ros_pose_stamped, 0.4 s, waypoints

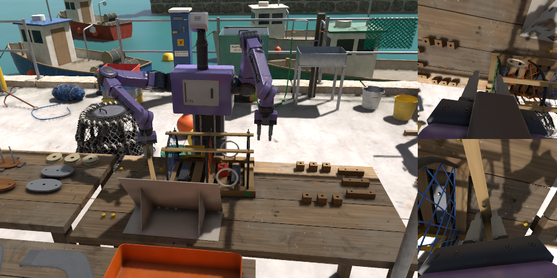R 405 -231 168, 0 -1 -100, 40 -92 1, 21. L 490 352 345, 0 0 -100, 0 -100 0, 38. Base. Camera 1834 335 1033, -87 -15 -46, -16 99 -2
right_pose: {position: {x: 0.4054, y: -0.2305, z: 0.1676}, orientation: {x: 0.979, y: 0.205, z: 0.000, w: 0.004}}
right_gripper: {position: 0.0209}
left_pose: {position: {x: 0.4902, y: 0.3523, z: 0.3453}, orientation: {x: 1.000, y: 0.002, z: 0.000, w: 0.001}}
left_gripper: {position: 0.0379}
base: {forward: 0.0000, left: 0.0000, turn_left: 0.000}

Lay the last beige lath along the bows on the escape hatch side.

right_pose: {position: {x: 0.4037, y: -0.2328, z: 0.1676}, orientation: {x: 0.980, y: 0.201, z: 0.003, w: 0.002}}
right_gripper: {position: 0.0111}
left_pose: {position: {x: 0.4894, y: 0.3496, z: 0.3465}, orientation: {x: 1.000, y: 0.001, z: 0.001, w: -0.002}}
base: {forward: -0.0180, left: 0.0016, turn_left: -0.179}
